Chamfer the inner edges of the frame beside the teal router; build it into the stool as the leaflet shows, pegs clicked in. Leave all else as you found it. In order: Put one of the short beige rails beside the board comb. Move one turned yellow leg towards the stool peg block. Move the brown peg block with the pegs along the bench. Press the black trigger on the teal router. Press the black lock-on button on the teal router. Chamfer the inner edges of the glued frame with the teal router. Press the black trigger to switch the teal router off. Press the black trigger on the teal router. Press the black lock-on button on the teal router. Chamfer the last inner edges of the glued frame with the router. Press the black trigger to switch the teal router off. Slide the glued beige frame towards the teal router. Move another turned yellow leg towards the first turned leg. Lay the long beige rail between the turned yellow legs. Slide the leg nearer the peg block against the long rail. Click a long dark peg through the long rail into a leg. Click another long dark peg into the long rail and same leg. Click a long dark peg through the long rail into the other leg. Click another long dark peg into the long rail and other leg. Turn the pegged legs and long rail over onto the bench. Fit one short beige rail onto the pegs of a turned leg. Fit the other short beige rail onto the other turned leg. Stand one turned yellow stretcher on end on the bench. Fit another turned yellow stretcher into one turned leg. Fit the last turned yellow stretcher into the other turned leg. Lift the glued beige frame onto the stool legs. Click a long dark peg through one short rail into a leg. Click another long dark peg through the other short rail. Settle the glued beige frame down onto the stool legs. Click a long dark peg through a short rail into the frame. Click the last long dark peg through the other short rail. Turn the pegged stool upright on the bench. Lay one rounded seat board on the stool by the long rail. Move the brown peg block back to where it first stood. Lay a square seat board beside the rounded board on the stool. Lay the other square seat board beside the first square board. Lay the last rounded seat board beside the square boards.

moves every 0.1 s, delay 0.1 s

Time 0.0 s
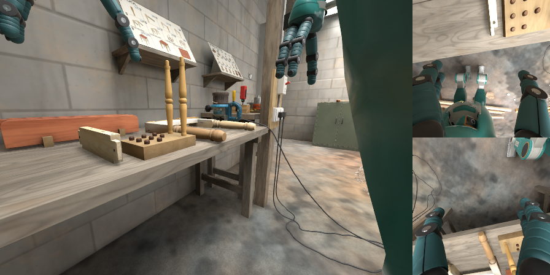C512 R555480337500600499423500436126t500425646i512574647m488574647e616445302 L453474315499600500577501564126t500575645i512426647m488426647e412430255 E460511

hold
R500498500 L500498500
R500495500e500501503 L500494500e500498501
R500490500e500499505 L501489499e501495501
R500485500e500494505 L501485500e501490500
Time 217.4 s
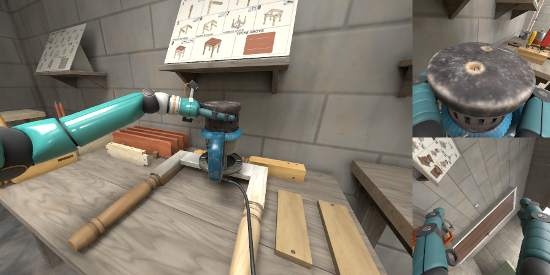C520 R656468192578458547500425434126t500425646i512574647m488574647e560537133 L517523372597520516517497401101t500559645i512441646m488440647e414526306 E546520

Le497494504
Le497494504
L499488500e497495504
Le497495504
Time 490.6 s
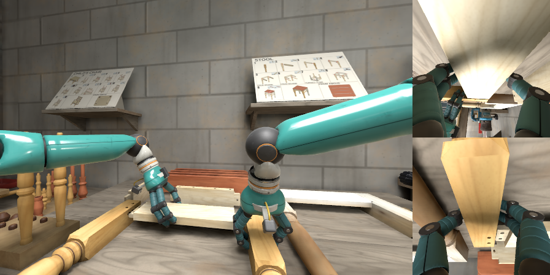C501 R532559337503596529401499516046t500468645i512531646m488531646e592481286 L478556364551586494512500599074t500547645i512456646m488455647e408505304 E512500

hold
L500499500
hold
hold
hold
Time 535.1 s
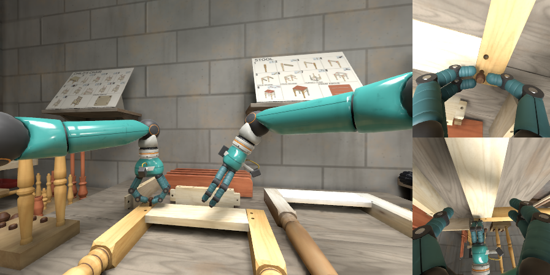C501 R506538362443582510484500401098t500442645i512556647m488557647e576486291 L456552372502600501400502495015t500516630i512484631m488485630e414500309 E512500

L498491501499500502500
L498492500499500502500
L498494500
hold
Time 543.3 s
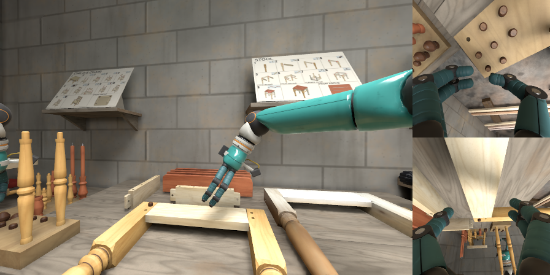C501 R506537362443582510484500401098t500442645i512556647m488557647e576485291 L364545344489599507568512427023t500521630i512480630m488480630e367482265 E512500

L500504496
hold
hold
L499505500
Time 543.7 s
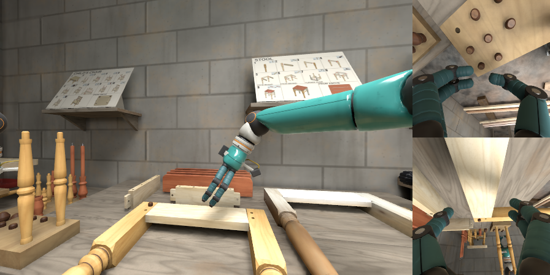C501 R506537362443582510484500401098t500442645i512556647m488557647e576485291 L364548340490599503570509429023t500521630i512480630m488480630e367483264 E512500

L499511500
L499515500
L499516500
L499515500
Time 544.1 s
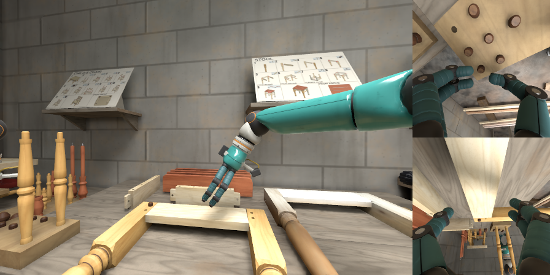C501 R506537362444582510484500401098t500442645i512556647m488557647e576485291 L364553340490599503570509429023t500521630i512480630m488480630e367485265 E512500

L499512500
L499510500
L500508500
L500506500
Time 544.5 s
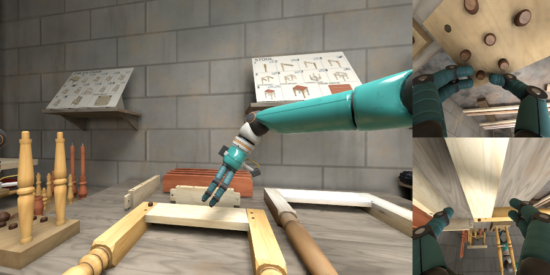C501 R506537362443582510484500401098t500442645i512556647m488557647e576485291 L363559340490599503570509429023t500521630i512480630m488480630e368489265 E512500

L500505500
L500505500
hold
Lt500501502
hold
Lt500496502i500504500m500504500
L500503500i500505500m500505500
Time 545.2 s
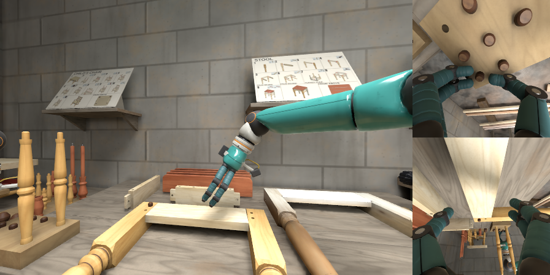C501 R506537362443582510484500401098t500442645i512556647m488557647e576485292 L363559340490599503570509429022t500520628i512480630m488480630e368490265 E512500

L499501500
Lt500498501i500505500m500505500
Lt500498501i500505500m500505500
Lt500498501i500505500m500505500
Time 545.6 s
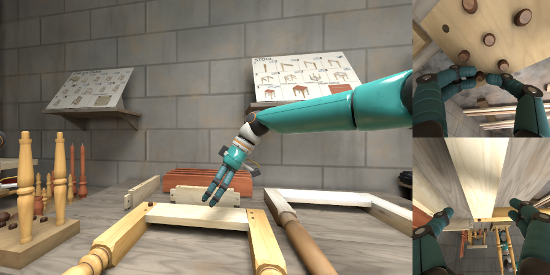C501 R506538362443582510484500401098t500442645i512556647m488557647e576485291 L363559340490599503570509429013t500516629i512485630m488485630e368489265 E512500

Lt500497501i500505500m500505500
Lt500497501i500505500m500505500
Lt500501500i500501500m500501500
Lt500500499i500501499m500501499
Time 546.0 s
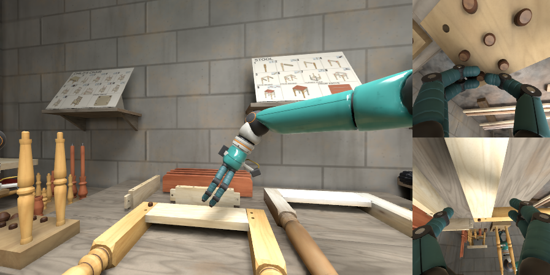C501 R506537362443582510484500401098t500442645i512556647m488557647e576485292 L363559340490599503570509429005t500513629i512491631m488491631e368489265 E512500

L500502500
Lt500497499i500502499m500502499
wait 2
L500496500
L500490500
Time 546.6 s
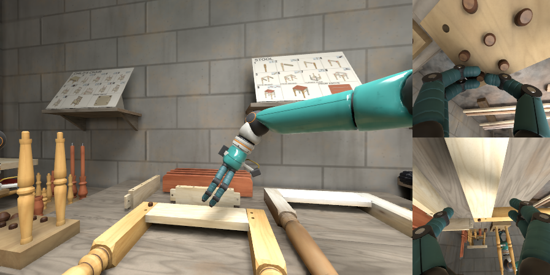C501 R506537362443582510484500401098t500442645i512556647m488557647e576485291 L363559340490599503570509429005t500513628i512491630m488491630e368489265 E512500

L500484500
L500481500
L500480501
L502480504500499499500
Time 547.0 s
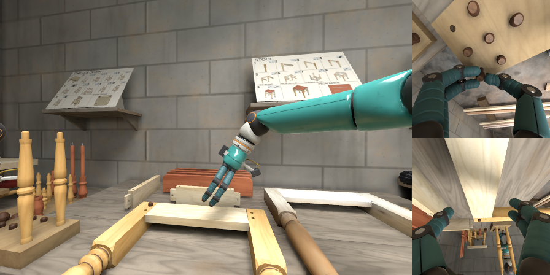C501 R506537362443582510484500401098t500442645i512556647m488557647e576485291 L363553340490599503570509429005t500513629i512490631m488491631e367486264 E512500

L509479512504493492500
L516477522510487485500
L519477527512483482500
L521476528512482480500e502506503
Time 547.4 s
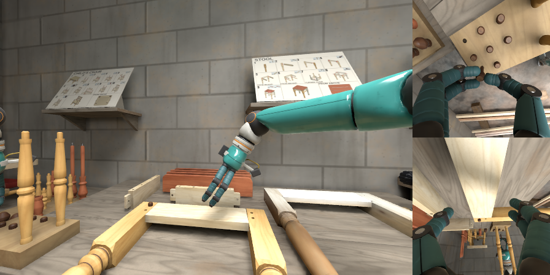C501 R506537362443582510484500401098t500442645i512556647m488557647e576485291 L367543346501600510577505437005t500513629i512491631m488491631e367484265 E512500

L521473529511483479500
L519472528510484478500
L517471526510484477500
L515469523509485477500
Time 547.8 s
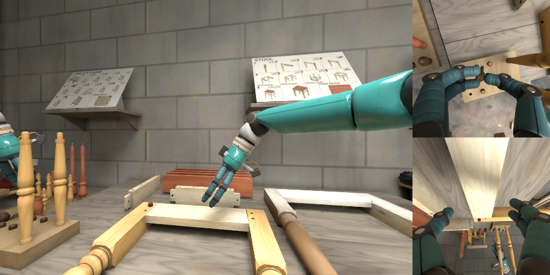C501 R506538362443582510484500401098t500442645i512556647m488557647e576485291 L377532359527592529590487459005t500513629i512491631m488491631e369488268 E512500

L513467521508486476500
L512466520507486475500
L510465519506487474500
L508465517505489474500
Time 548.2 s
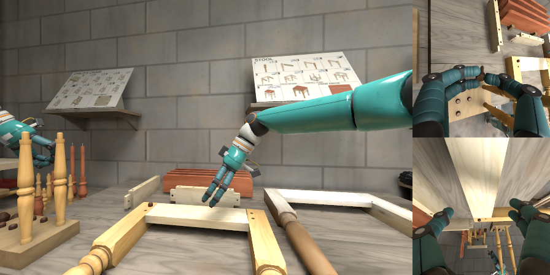C501 R506538361443582510484500401098t500442645i512556647m488557647e576485291 L384517369549573548587457476005t500513629i512491631m488491631e370493270 E512500

L506464515505490473500
L504463514505491473500
L502464512504492473500
L501464510503493471500
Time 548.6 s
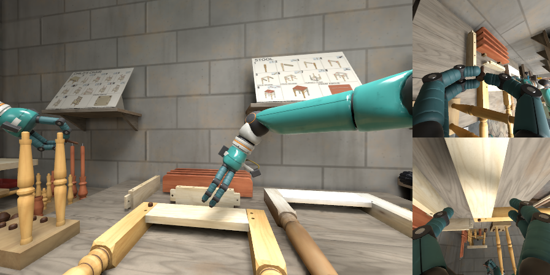C501 R506538361443582510484500401098t500442645i512556647m488557647e576485291 L387500376565545562566427484005t500513629i512491631m488491631e373497273 E512500

L500466508502495471500
L500466508502497472500
L503466509502498474500
L507469510501500478500
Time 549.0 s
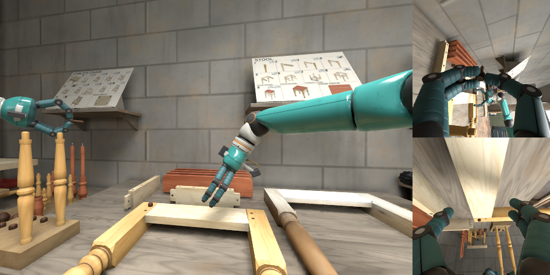C501 R506538362444582510484500401098t500442645i512556647m488557647e576485291 L387483380572512568530406486005t500513629i512491631m488491631e377501277 E512500

L513485509500501497500
L519502508499501517500
L522509506500502526500
L523509504502504528500t500499500i500503499m500503499
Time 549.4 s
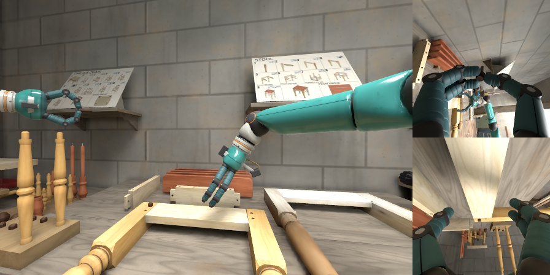C501 R506538361444582510484500401098t500442645i512556647m488557647e576485291 L393476384573508568524404486005t500513629i512491631m488491631e379499281 E512500

L529504504506508527500
L536497504509512525500e504482512
L538494503509514523500
L537494501510514523500
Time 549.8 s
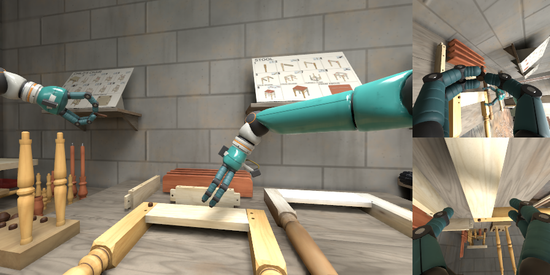C501 R506538361444582510484500401098t500442645i512556647m488557647e576485291 L406478386572532561557423473005t500513629i512491631m488491631e379492284 E512500

L536495500510515523500
L533495499510515523500
L531496498511515523500
L529497498510515523500
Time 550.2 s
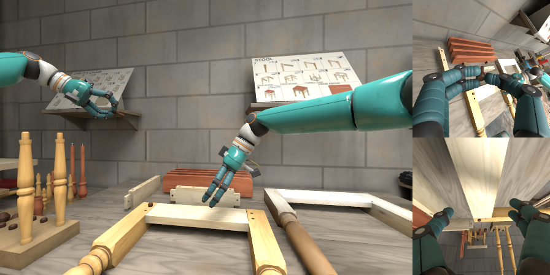C501 R506538361444582510484500401098t500442645i512556647m488557647e576485291 L422477386570549551571452448005t500513629i512491631m488491631e384485291 E512500

L527498498510515522500
L525499497510516522500
L522501496510516522500
L520501496510516521500
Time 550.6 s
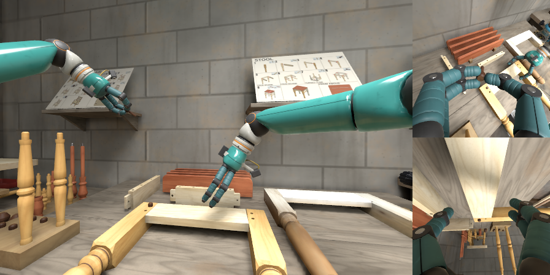C501 R506538361444582510484500401098t500442645i512556647m488557647e576485291 L434476385561565545567487427005t500513629i512491631m488491631e389480297 E512500

L519502496509517522500
L517503496508517522500
L516505496508518521500
L515507496508519521500
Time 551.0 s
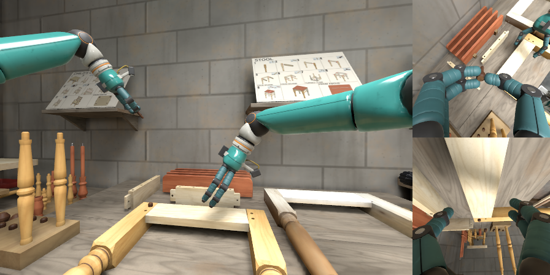C501 R506538361444582510484500401098t500442645i512556647m488557647e576485291 L442478383548578541545518413005t500513629i512491631m488491631e394475302 E512500

L512508496507519521500
L511510496506520520500
L511512497505520520500
L509514497504521520500
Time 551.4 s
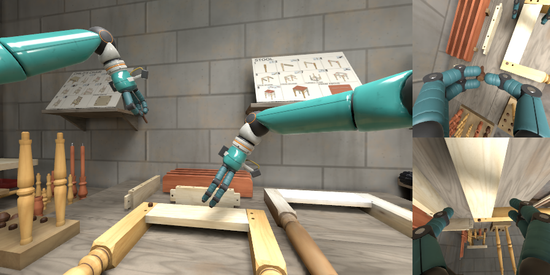C501 R506538361444582510484500401098t500442645i512556647m488557647e576485291 L447481381533587538508537407005t500513629i512491631m488491631e398473305 E512500

L508517496503521519500
L508520496501522518500
L507523496500523517500
L506526496499524517500
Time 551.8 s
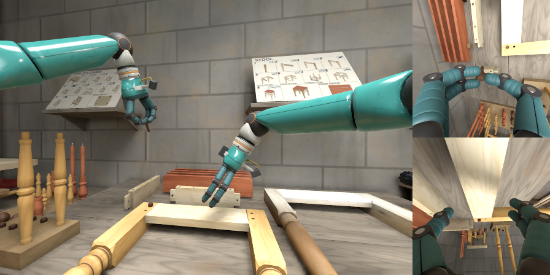C501 R506538361444582510484500401098t500442645i512556647m488557647e576485291 L451489379518593533467538413005t500513629i512491631m488491631e403473308 E512500

L505531495498525516500
L505534494497525514500
L505540492495525512500
L504543491494526511500e502511501
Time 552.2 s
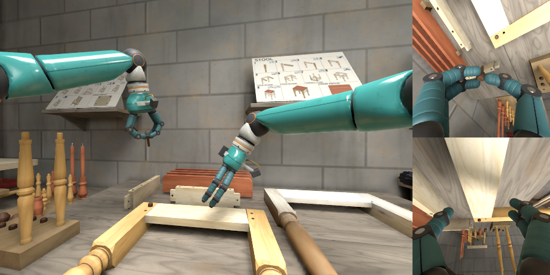C501 R506538361444582510484500401098t500442645i512556647m488557647e576485291 L453503377506596526430523432005t500513629i512491631m488491631e405476309 E512500

L503547490492526509500e501514499
L503549488491525506500e502517499
L502553484490524504500e500521497
L501553483490522502500e500521497
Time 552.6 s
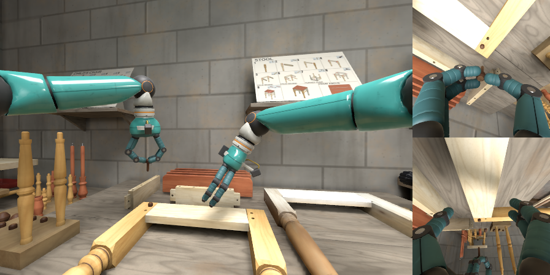C501 R506538362444582510484501401098t500442645i512556647m488557647e576485291 L454523372500599514407505464005t500513629i512491631m488491631e407483309 E512500

L501544485492518501500
L501531489494513500500
L500516494
L500505498499502500500
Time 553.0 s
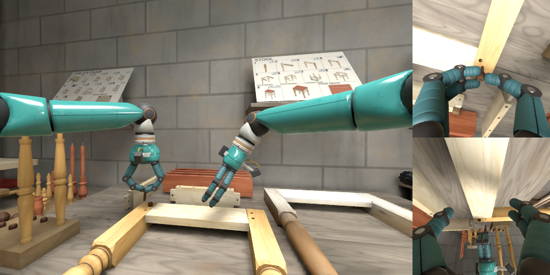C501 R506538362443582510484500401098t500442645i512556647m488557647e576485291 L455543365500600501400500491005t500514629i512491631m488491631e407490308 E512500

hold
hold
L501504500502499496500
L502508501504499493500
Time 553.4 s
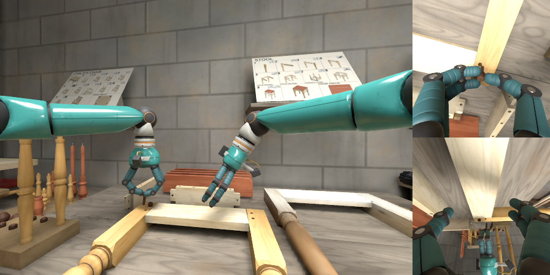C501 R506538362443582510484500401098t500442645i512556647m488557647e576485291 L455544365500600500400500493005t500514629i512491631m488491631e407491308 E512500

L500508500503500495500
L500505500
hold
hold
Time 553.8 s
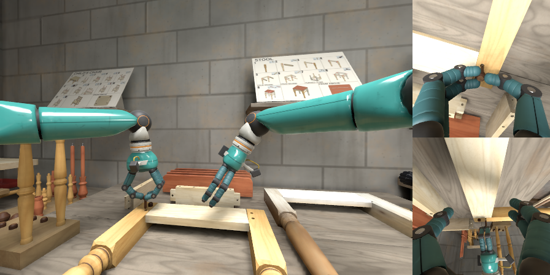C501 R506538362443582510484500401098t500442645i512556647m488557647e576485291 L455547365507600504401507493005t500514629i512491631m488491631e403493305 E512500

hold
L500501500t500497499m500503498
hold
L500502500t500496498i500503498m500504497
L500502500m500504498
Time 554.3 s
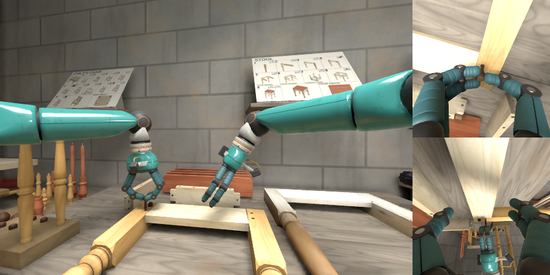C501 R506538362443582510484500401098t500442645i512556647m488557647e576485291 L455547365507600504401507493005t500513629i512491631m488491631e404493305 E512500

L500503500
L500503500
L500504500
L500504500
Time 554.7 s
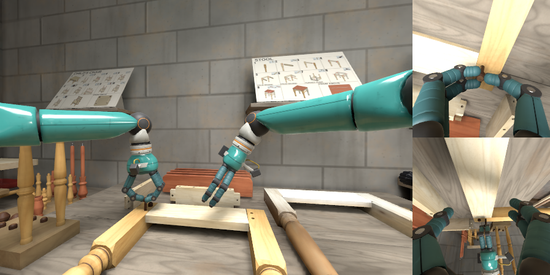C501 R506538362443582510484500401098t500442645i512556647m488557647e576485291 L455549365507600504401507493004t500513629i512491631m488492630e404494305 E512500

L501504500
L501504500
L500503500
L500502499
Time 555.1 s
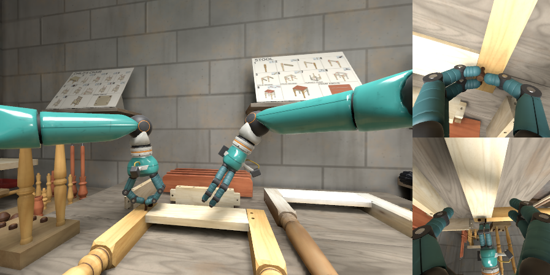C501 R506538362443582510484500401098t500442645i512556647m488557647e576485291 L456550365507600504401507493004t500513629i512491631m488492630e404495305 E512500

hold
L500501500t500498500i500503499m500502499
Lt500497499
hold
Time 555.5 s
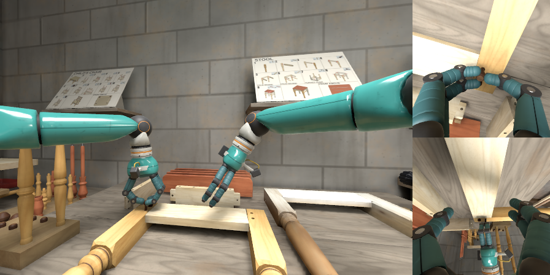C501 R506538362443582510484500401098t500442645i512556647m488557647e576485291 L456551365507600504401507493004t500513629i512491631m488492630e404495305 E512500

Lt500496498i500503498
L500503500m500503499
L500505500
L500507500i500504498
L500508499500500500500
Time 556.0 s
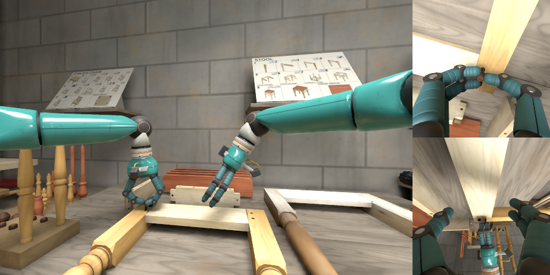C501 R506538362443582510484500401098t500442645i512556647m488557647e576485291 L456551365507600504401507493004t500513629i512491630m488492630e404495305 E512500

hold
hold
hold
Lt500498499i500502499m500501499
Lt500500499i500501500m500501500
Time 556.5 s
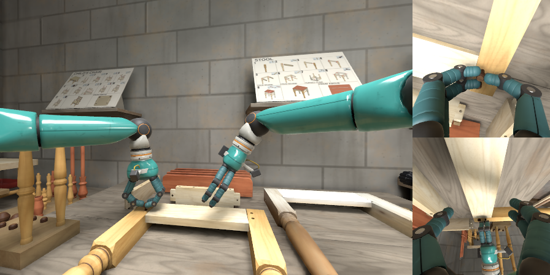C501 R506538362443582510484500401098t500442645i512556647m488557647e576485291 L456552365507600504401507493004t500513629i512491630m488492630e404496305 E512500

Lt500502500i500498500m500498500
Lt500503500i500497500m500497500
L500501500t500504500i500495500m500495500
hold
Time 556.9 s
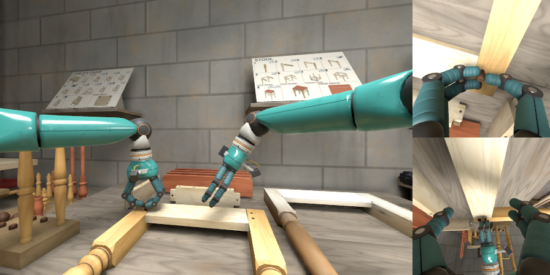C501 R506538361443582510484500401098t500442645i512556647m488557647e576485291 L456553365507600504401507493007t500515629i512490630m488491630e404496305 E512500

Lt500501500
Li500497500m500497500
Lt500499501m500497501
hold
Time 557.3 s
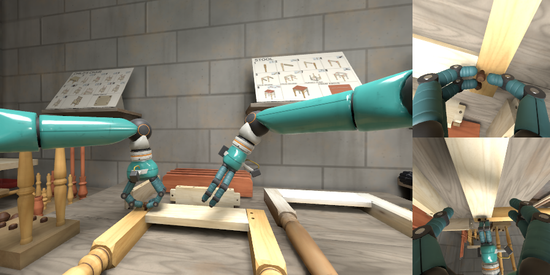C501 R506538362443582510484500401098t500442645i512556647m488557647e576485291 L456553365507600504401507493014t500517629i512486630m488486630e404496305 E512500

L500499500
L500498500
L500496500499500501500
L499492500498500504500
L498491500498500506500
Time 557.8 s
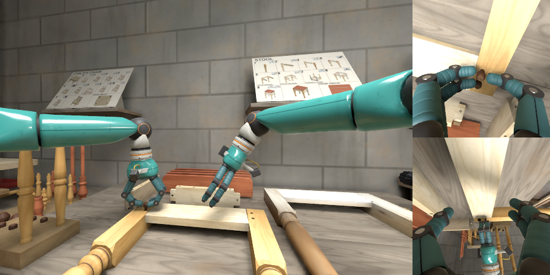C501 R506538362443582510484500401098t500442645i512556647m488557647e576485291 L455552365506600504400506493015t500517630i512484630m488485631e404495305 E512500

L498492500498500505500
L499495500499500503500
L500498500
hold
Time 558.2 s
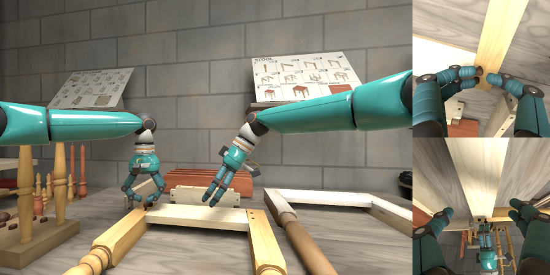C501 R506538362443582510484500401098t500442645i512556647m488557647e576485291 L455549365499600501400499493015t500517630i512484630m488485631e407493307 E512500

hold
Lt500495500i500504500m500504500
Lt500494500i500505500m500505500
Li500505500m500505500
Lt500496500i500505500m500505500
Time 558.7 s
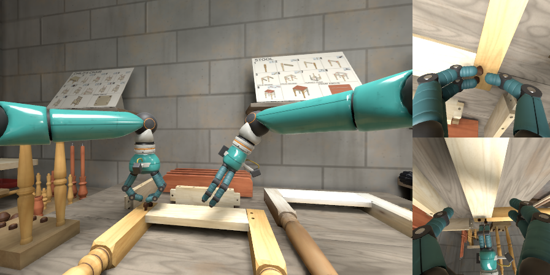C501 R506538362443582510484500401098t500442645i512556647m488557647e576485291 L455548365499600501400499493009t500513630i512487631m488487631e407493307 E512500

Lt500497500i500505500m500505500
Lt500497500i500505500m500505500
Lt500496500i500505500m500505500
Lt500499499i500501499m500501499
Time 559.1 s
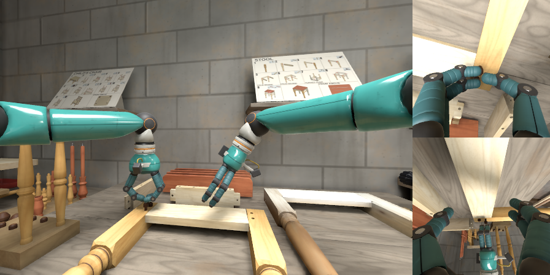C501 R506538362443582510484500401098t500442645i512556647m488557647e576485291 L455548365499600501400499493000t500509630i512493631m488493631e407493307 E512500

Lt500494496i500505497m500506497
L500501500t500488491i500510494m500510494
L500503500t500484488i500513492m500514491
L500506500t500489492i500509494m500510494
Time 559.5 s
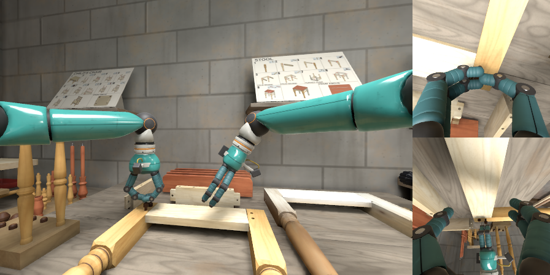C501 R506538362443582510484500401098t500442645i512556647m488557647e576485291 L455548365499600501400499493000t500504627i512497629m488497629e407493307 E512500

L500508500t500495497i500505498m500505498
L500510500t500499500i500501500m500501500
L500510500t500502502i500499502m500499501
L500511499499500500500t500500501i500500501m500501500
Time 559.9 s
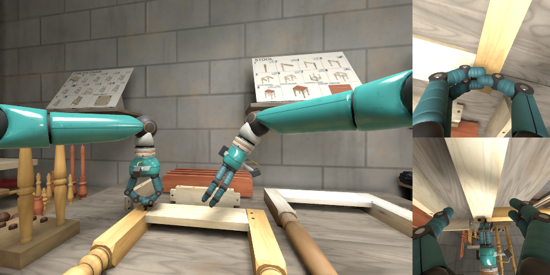C501 R506538362443582510484500401098t500442645i512556647m488557647e576485291 L455551365499600502400499492000t500503626i512498628m488498629e407494307 E512500

L499512499t500493497i500506497m500506497
Lt500487492i500511493m500511493
Li500512493m500512493
Lm500511493
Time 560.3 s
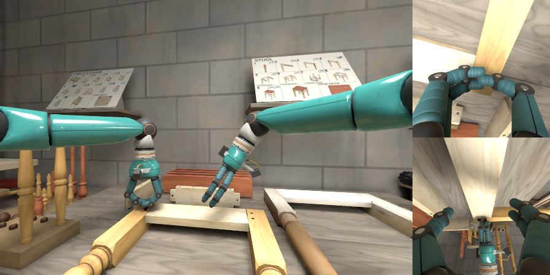C501 R506538362443582510484500401098t500442645i512556647m488557647e576485292 L455553365499600501400499492000t500502625i512498628m488499628e407495307 E512500

Lt500490494i500509495m500509494
L501507499t500491495i500508496m500508495
L501510499
L501513499i500508495
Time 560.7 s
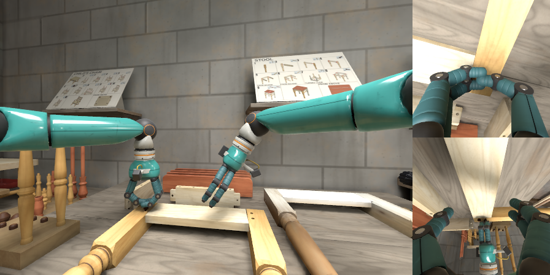C501 R506538362443582510484500401098t500442645i512556647m488557647e576485292 L454553365499600501400499492000t500502625i512500628m488500628e407495307 E512500

L500515500t500490495
L501515500
Lt500489494i500509495m500510494
hold
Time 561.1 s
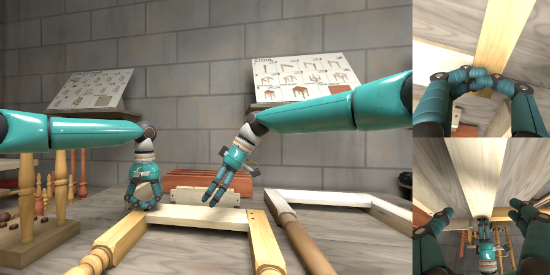C500 R506537362443582510484501401098t500442645i512556647m488557647e576485292 L454555365499600502400499492000t500501624i512500627m488500627e407496307 E512500

hold
L501513499
L501511499m500509494
L502501499t500496499i500502498m500503498
L502488499t500509504i500490502m500490502
L502477500t500518506i500484503m500484503
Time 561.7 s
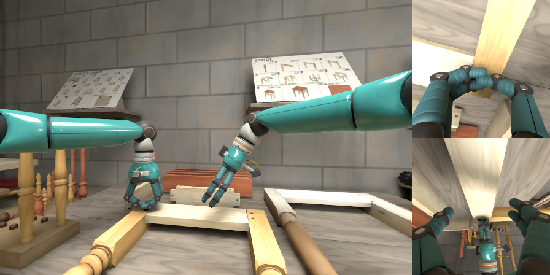C501 R506538362443582510484500401098t500442645i512556647m488557647e576485292 L454554365499600501400499492000t500501624i512500627m488500628e407496307 E512500

L501472500t500518504i500483503m500486502
L500483499t500513503m500487502
L500495500m500493501
L500500500t500502500
